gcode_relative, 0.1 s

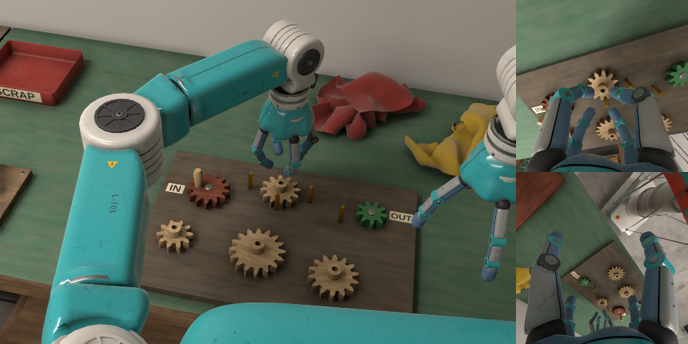R 332 -119 242, 0 0 -100, 0 100 0, 126, tips 0 -73 123, 72 0 123, 0 72 123, -72 0 123. L 573 120 98, 0 -1 -100, 37 -93 1, 34, tips 0 24 123, 24 0 123, 0 -24 123, -24 0 123. Camera -208 138 843, 71 2 -71, 7 -100 4

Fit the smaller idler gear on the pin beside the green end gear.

T1 G91 G1 X-0.9 Y-0.5 Z1.0
T2 G91 G1 X-1.0 Y0.9 Z1.3 A0.0 B0.0 C0.0 S33.3
